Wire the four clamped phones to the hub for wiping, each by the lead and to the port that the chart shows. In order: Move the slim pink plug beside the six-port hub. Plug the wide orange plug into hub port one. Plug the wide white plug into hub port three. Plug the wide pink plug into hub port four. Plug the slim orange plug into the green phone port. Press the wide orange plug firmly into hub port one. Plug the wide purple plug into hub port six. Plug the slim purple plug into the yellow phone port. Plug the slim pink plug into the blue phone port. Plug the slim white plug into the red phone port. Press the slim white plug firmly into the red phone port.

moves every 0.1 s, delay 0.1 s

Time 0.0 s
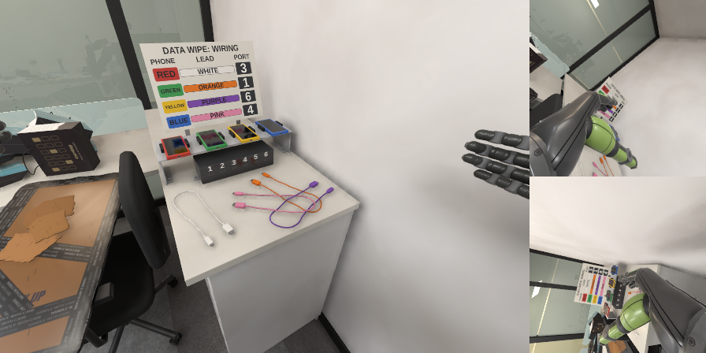C535 R571522304415485550541539582096t515488623i521606624m504606625r487607622l472604602e624592254 L411527309585485551553520417096t515512623i521394624m504394625r487393622l472396602e388607229 E495535

hold
R500497500 L500497500
R500492500e500492500 L500492500e500492500
R500485501e499485500 L500485501e501485500
R500478501e500478500 L500478501e500479500
R500474501e503473500 L500474501e497475501
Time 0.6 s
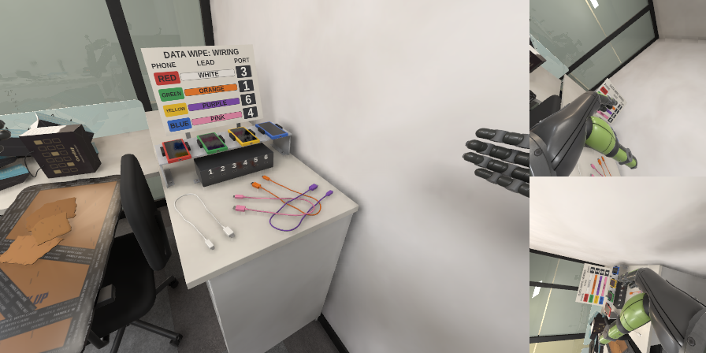C535 R571522304415486550541539582096t515488623i521606624m504606625r487607622l472604602e624591254 L411527309585485551553520417096t515512623i521394624m504394625r487393622l472396602e387607229 E495535

R500475500e502475500 L500475500e497476501
R500477500e501477500 L500477500e499478501
R500479500e500480500 L500479500e500480500
R500480500e499481500 L500480500e500480500
R500480500e500481500 L500480500e500480500
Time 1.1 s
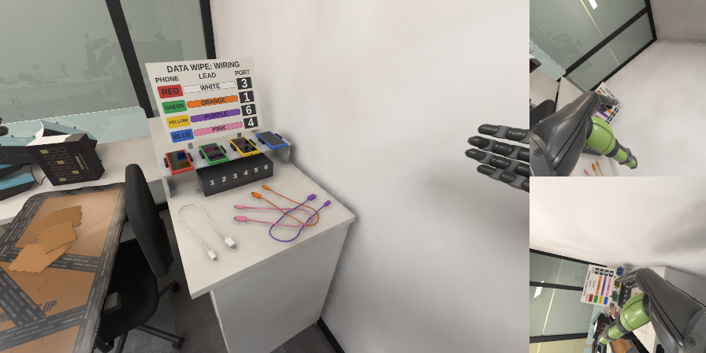C535 R571520304415486550541539582096t515488623i521606624m504606625r487607622l472604602e625591254 L411526309585485551553520417096t515512623i521394624m504394625r487393622l472396602e387607229 E495535

R500481500e499481500 L500481500e501481500
R500481500e499482500 L500481500e501481500
R500481500e499482500 L500481500e501481500
R500484500e497485500 L500484500e503484499
R500491500e496493500 L500491500e505490498
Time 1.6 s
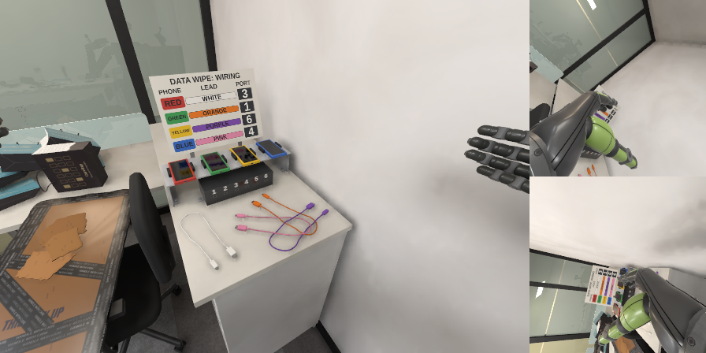C535 R571521304415486550541539582096t515488623i521606624m504606625r487607622l472604602e625591254 L411526309585485551553520417096t515512623i521394624m504394625r487393622l472396602e387607229 E495535

hold
hold
hold
hold
hold
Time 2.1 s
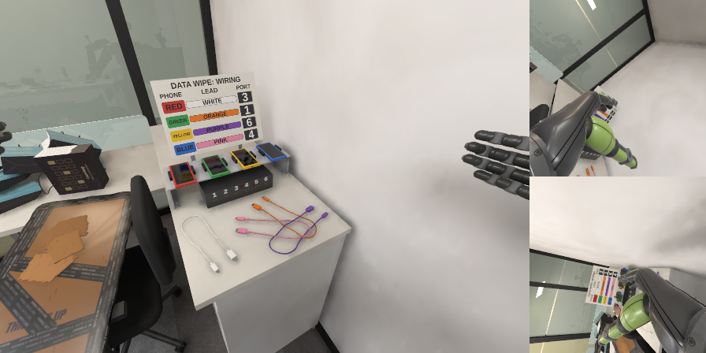C535 R571523304415486550542539582096t515488623i521606624m504606625r487607622l472604602e624592254 L411528309585485551553520417096t515512623i521394624m504394625r487393622l472396602e388608228 E495535

R500499501
R499504504498499500500
R497512509496498500500
R495523515493497499500
R492533521490496499500
R488544524488495499500
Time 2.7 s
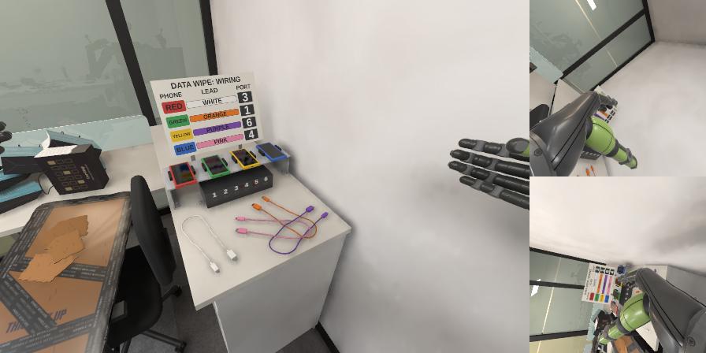C535 R570530309413490548539545580096t515488623i521606624m504606625r487607622l472604602e621597252 L411528309585485551553520417096t515512623i521394624m504394625r487393622l472396602e388607228 E495535

R484555524486493499500
R479565521484491500500
R474574515482490500500
R468580506482489500500
R462584496482488500500
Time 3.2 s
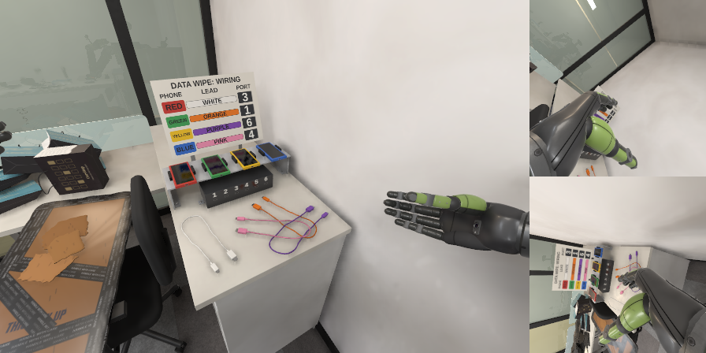C535 R560561319407501536528565571096t515488623i521606624m504606625r487607622l472604602e614608245 L411528309585485551553520417096t515512623i521394624m504394625r487393622l472396602e388607228 E495535

R456584485482487501500
R452581474483486502500
R449574463484486503500
R447564455486486504500e471514461
R448553450488487506500
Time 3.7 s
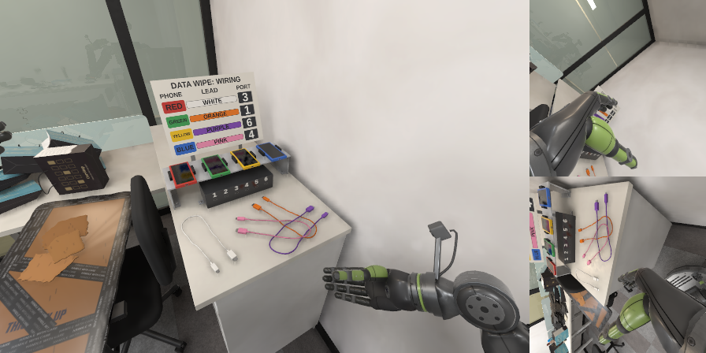C535 R533609306400505508508587549096t515488623i521606624m504606625r487607622l472604602e597621223 L411528309585485551553520417096t515512623i521394624m504394625r487393622l472396602e388607228 E495535

R450541448489488506500
R454530450491489506500
R460521455493491506500e478500472
R467513461495493505500e480499476
R474507469496494504500e486498482
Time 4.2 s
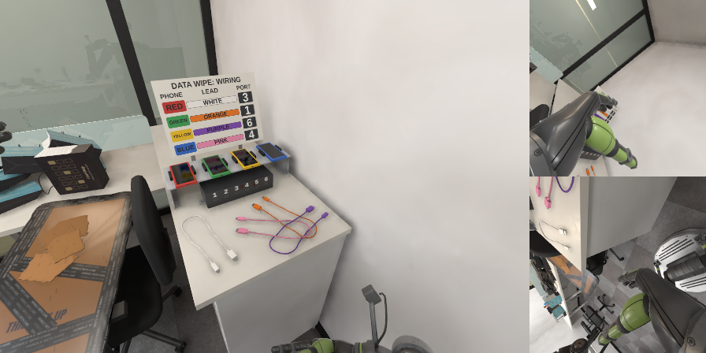C535 R507628279401492488488593534096t515488623i521606624m504606625r487607622l472604602e585622205 L412528309585485551553520417096t515512623i521394624m504394625r487393622l472396602e388607229 E495535

R483503479497496503500e491498489
R491501489498498502500e495499494
Re498500498
R501499500500499500500
hold
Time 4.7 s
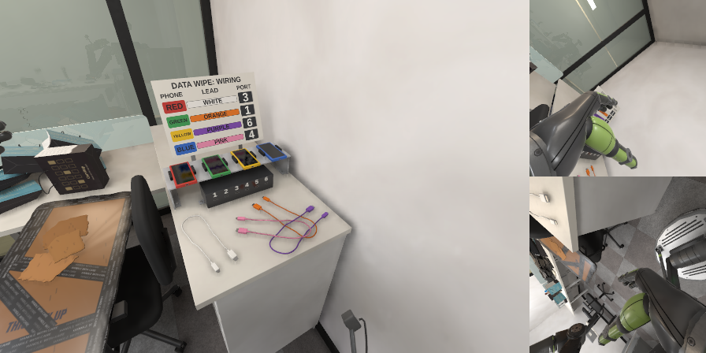C535 R500629271402487484483594529096t515488623i521606624m504606625r487607622l472604602e582621202 L412527309585485551553520417096t515512623i521394624m504394625r487393622l472396602e388607229 E495535

hold
hold
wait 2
R502499501
hold
hold
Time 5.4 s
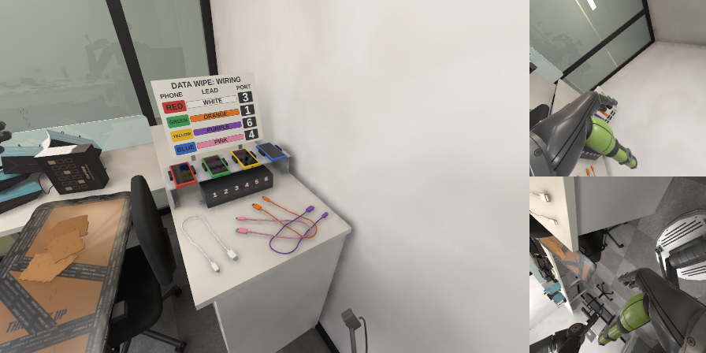C535 R500629271402488483483594530096t515488623i521606624m504606625r487607622l472604602e583621202 L411527309585485551553520417096t515512623i521394624m504394625r487393622l472396602e388607229 E495535

hold
R501500500
R502503502500501500500
R503509507500503499500
R504516511499504498500
R506522515499505497500
R508529519500507496500
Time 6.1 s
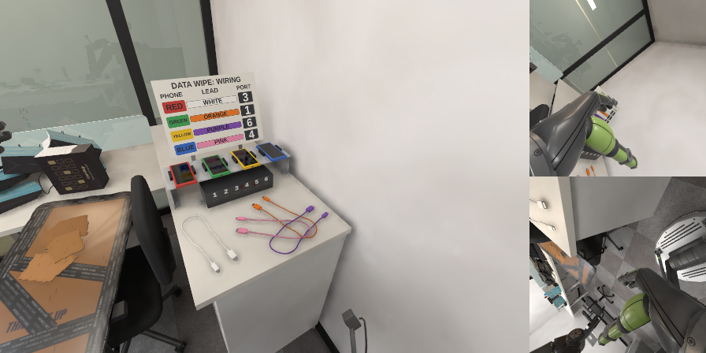C535 R501633274402489486485594530096t515488623i521606624m504606625r487607622l472604602e582621202 L412527309585485551553520417096t515512623i521394624m504394625r487393622l472396602e388607229 E495535

R511536521499509495500
R513542522499510494500
R517548522499511492500e496503504
R520553521499511491500e496503504
R524558519499512489500e494504504
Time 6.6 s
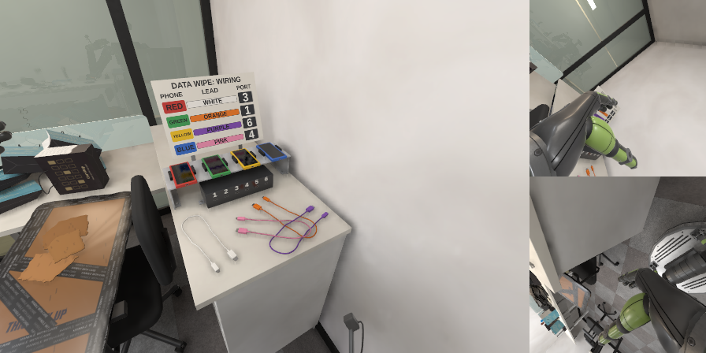C535 R508654286400499503500596530096t515488623i521606624m504606625r487607622l472604602e579623204 L412528309585485551553520417096t515512623i521394624m504394625r487393622l472396602e388607229 E495535

R527562516499512488500
R530565511499511487500
R532567504498510486500
R534568498498509484500
R535566492498508484500
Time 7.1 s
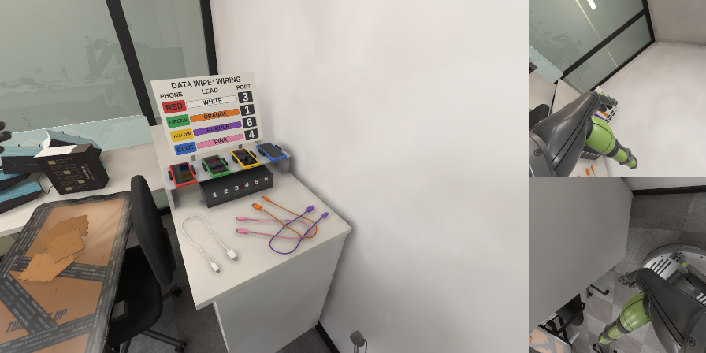C535 R523690293405521523527593525096t515488623i521606624m504606625r487607622l472604602e576626207 L412527309585485551553520417096t515512623i521394624m504394625r487393622l472396602e388607229 E495535

R535564485497507484500
R534562479496505484500
R532558472496503484500
R530553467496501484500
R526547463496500484500
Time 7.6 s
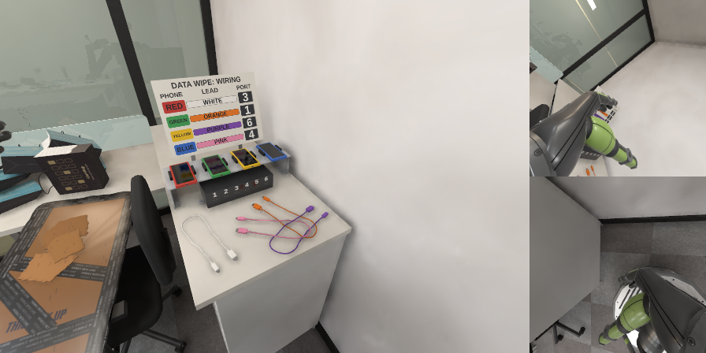C535 R542725284418549530555582516096t515488623i521606624m504606625r487607622l472604602e571628211 L411527309585485551553520417096t515512623i521394624m504394625r487393622l472396602e388607229 E495535

R523542461496499486500
R519536460495498487500
R516530459495497488500
R512526459495496490500
R511521462495496491500
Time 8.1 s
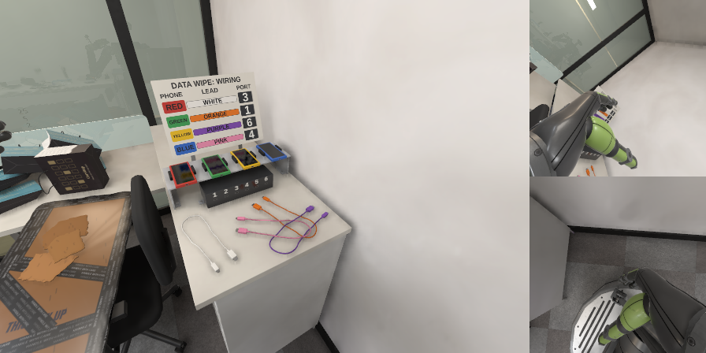C535 R554748262432570523573567513096t515488623i521606624m504606625r487607622l472604602e567630214 L411527309585485551553520417096t515512623i521394624m504394625r487393622l472396602e388607229 E495535

R507517465496496493500
R505513467496496494500
R505509473496496495500
R502507477497496496500
R501505482498497497500
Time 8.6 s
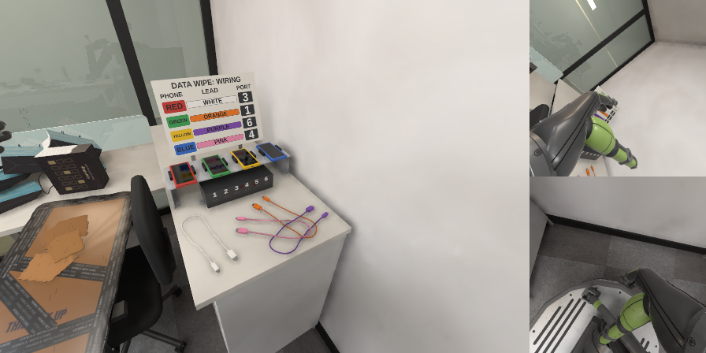C535 R558756242440579512580558514096t515488623i521606624m504606625r487607622l472604602e563631217 L412527309585485551553520417096t515512623i521394624m504394625r487393622l472396602e388607229 E495535

R501503488498498498500
R501502493
hold
hold
hold
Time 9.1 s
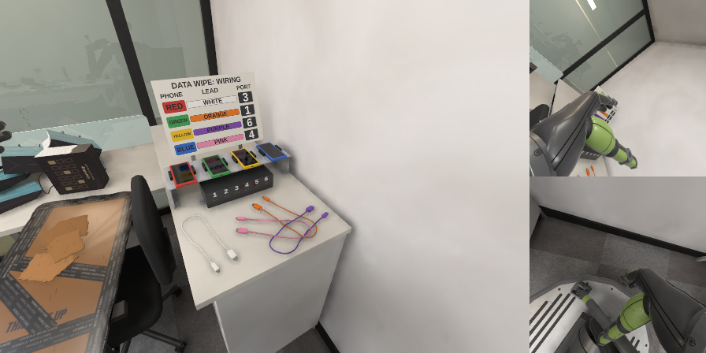C535 R558758236443581508581556515096t515488623i521606624m504606625r487607622l472604602e562631218 L412527309585485551553520417096t515512623i521394624m504394625r487393622l472396602e388607229 E495535

hold
Li499500500m500505500r500501500
Li497500500m500529496r500518501l500505503
Li495500500m501554477r501547490l503533506
Li495500500m502554460r502563461l507560489
Lm502533455r502546449l507559460
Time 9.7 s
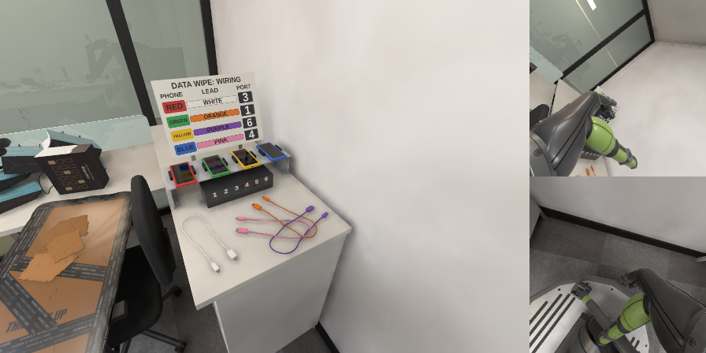C535 R558758236443581508581556515096t515488623i521606624m504606625r487607622l472604602e562632218 L412527309585485551553520417077t515512623i517395624m505445605r488440611l476429608e388607229 E495535

Lm501511470r501520456l502531454
Ll501506468
Lr501500494l500499489
L502500501t500496501i500508501r501500498l501500496
L507506505497500504500t500488501i500517498
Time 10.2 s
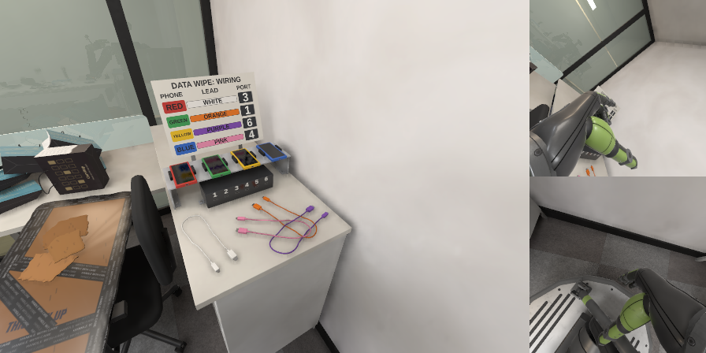C535 R558758236443582508581556515096t515488623i521606624m504606625r487607622l472604602e562632218 L411527309585485551553520418072t515512623i515395624m506456575r490460567l478461561e388607229 E495535

L514515510494500509500t500488501i500516497
L520526514491501515500t500488499i500515488
L524536516488501519500t500490494i501513485
L524542515486500522500t500488486i501511487
L523545512485500524500t500489484i501509494
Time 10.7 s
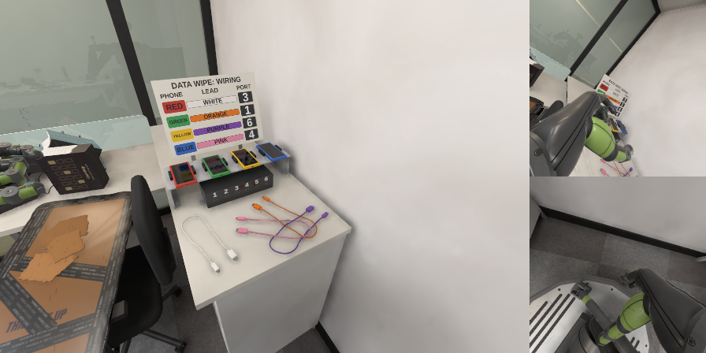C535 R558758236443581508581556515096t515488623i521606624m504606625r487607622l472604602e562631218 L420542315586513550547519414040t516494621i516422611m506456575r490460567l479461560e385603226 E495535

L519546509484501525500t500489488i500502499
L516546505485501525500t500496498i501502500m500500499r500500499
L512546502485501525500t500493499i501508497m500500498r500500498l500500498
L508544499485501526500t500498499i500502500m500500499r499500500l500500499
L503542496485501526500t501499497l501500500
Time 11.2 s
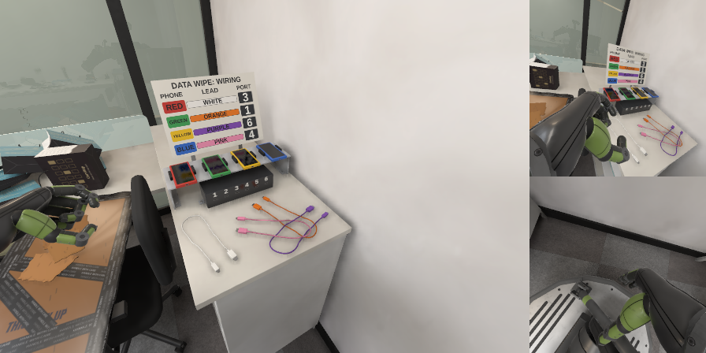C535 R558758236443582508581556515096t515488623i521606624m504606625r487607622l472604602e562631218 L428572317565568535537513408021t516480608i517431606m506456573r490460565l479461559e375586222 E495535

L500540493485500526500t501499498m500500501r500500501l500500501
L497537489485500526500t501496498i501504498m501500500r500500499l501500500
L494534487486500526500t500498500i500500499m500500501r501500500
L489530484486500525500t500499500i500499500
L487526482486500525500l500500501e500417511
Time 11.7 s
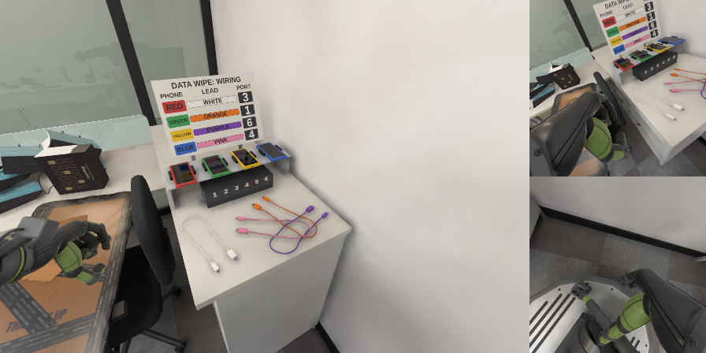C535 R558758236443581508581556515096t515488623i521606624m504606625r487607622l472604602e562631218 L424592311528595515533505406019t517478606i517431606m506456574r490460566l479461559e369564224 E495535

L489519483488499521500r499500500
L493512487491499515500r499500500
L495505494495500508500
L499501499
L500500500
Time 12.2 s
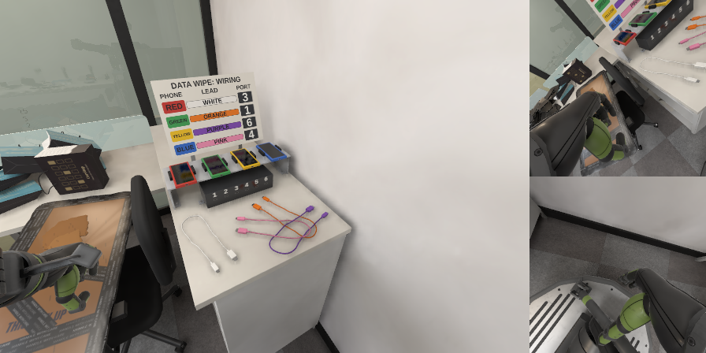C535 R558758236443581508581556515096t515488623i521606624m504606625r487607622l472604602e562632218 L418600303501600499533499406020t517478606i517428607m506456575r490460566l479461560e370536229 E495535

hold
hold
B506497493
B516492479
B528485462
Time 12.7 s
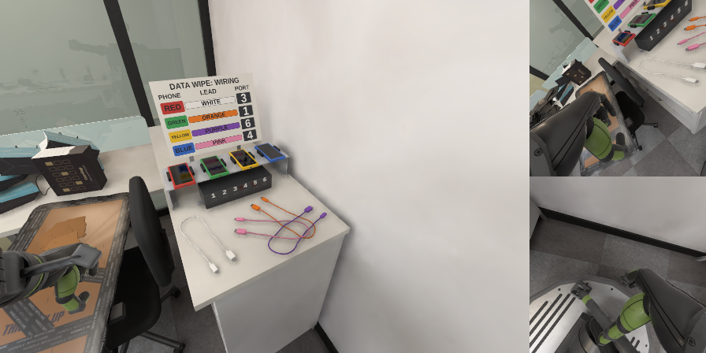C534 R558758238443582508582556516096t515488623i521606624m504606625r487607622l472604602e562632220 L418599304501600500533499406020t517478606i517428607m506456575r490460566l479461560e370536229 E495535

B539479449
B547474439
B551472433
R501500499 B552471431
B550472433
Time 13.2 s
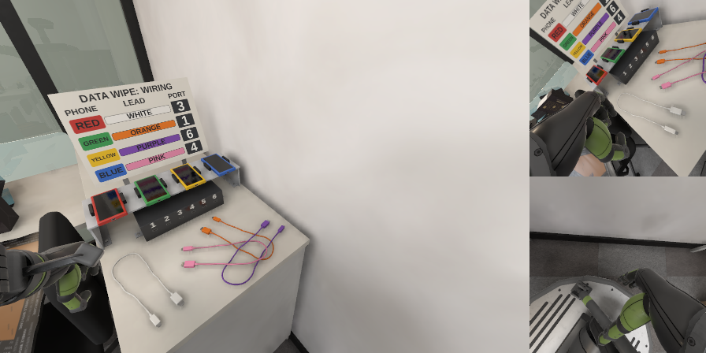C535 R558758236443582508581556515096t515488623i521606624m504606625r487607622l472604602e561632216 L418600303501600499533499406020t517478606i517428607m506456575r490460566l479461560e370534223 E495535

L502498498 B545474440
B537479450
B527485464
B515492479
hold
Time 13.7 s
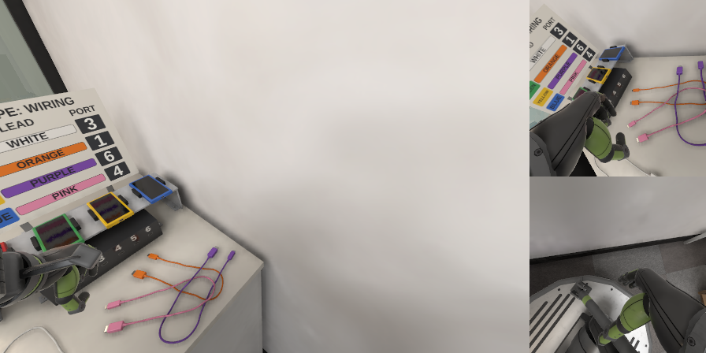C535 R557758234442581507581556515096t515488623i521606624m504606625r487607622l472604602e561631215 L418600302501600498533498406020t517478606i517428607m506456575r490460566l479461560e369535225 E495535

hold
hold
hold
hold
hold
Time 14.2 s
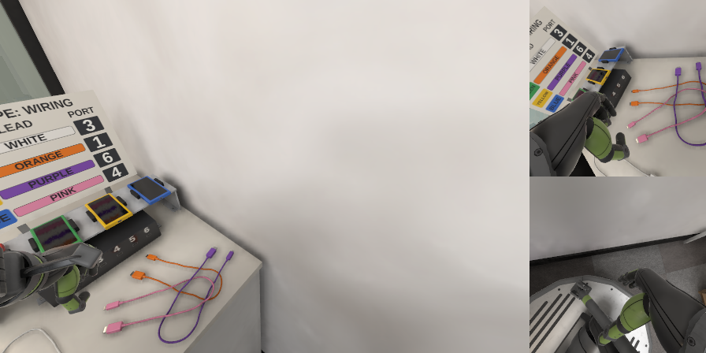C535 R558758237443582508582556515096t515488623i521606624m504606625r487607622l472604602e562632219 L418600304501600499533499406020t517478606i517428607m506456575r490460566l479461560e371535230 E495535

hold
hold
hold
hold
E507502
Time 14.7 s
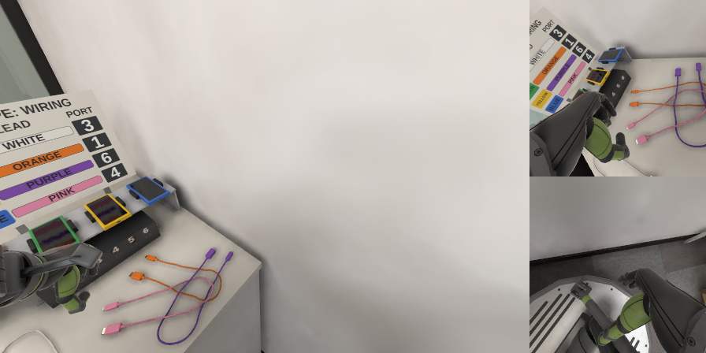C535 R558758236443582508581556515096t515488623i521606624m504606625r487607622l472604602e562632218 L418600304501600499533499406020t517478606i517428607m506456575r490460566l479461560e370535230 E495535

E528510
E560522
E593534
E614542
E618544
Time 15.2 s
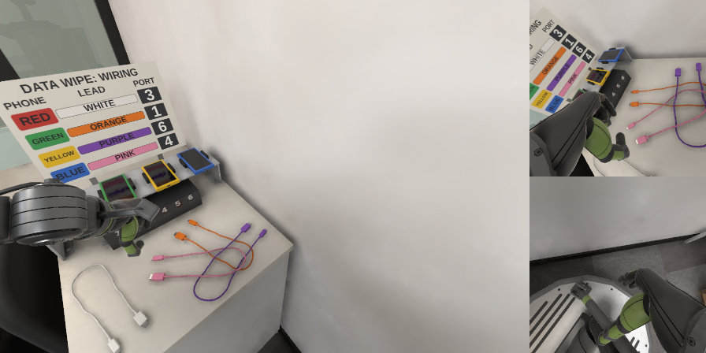C540 R559756222447581523583556493096t515488623i521606624m504606625r487607622l472604602e557629204 L441597324501600499507499400020t517478606i517428607m506456575r490460566l479461560e376533266 E510540

E604539
E574527
hold
hold
hold
